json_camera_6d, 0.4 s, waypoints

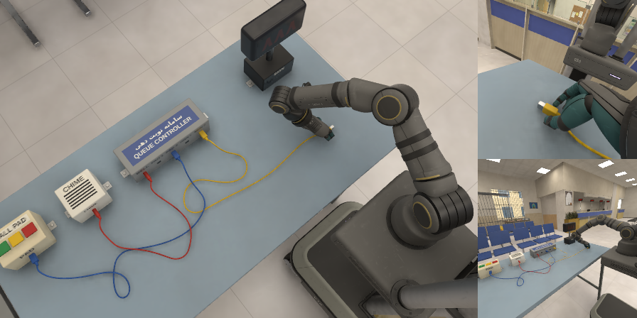R 272 -87 1278, 40 9 91, 64 68 -35, 13, tips 13 22 105, 13 57 105, 5 37 62. Base. Camera 1183, 0 -35 -94
{"arm": {"position": [0.272, -0.087, 1.278], "rotation": [0.654, -0.726, -0.214, 0.644, 0.682, -0.347], "gripper": 0.013, "thumb": [0.013, 0.022, 0.105], "index": [0.013, 0.057, 0.105], "middle": [0.005, 0.037, 0.062]}, "base": [0.000, 0.000, 0.000]}

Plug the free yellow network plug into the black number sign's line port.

{"arm": {"position": [0.272, -0.087, 1.279], "rotation": [0.653, -0.726, -0.214, 0.644, 0.682, -0.347], "gripper": 0.001, "thumb": [0.012, 0.030, 0.105], "index": [0.013, 0.049, 0.106], "middle": [0.005, 0.037, 0.061]}, "base": [0.000, 0.000, 0.000]}
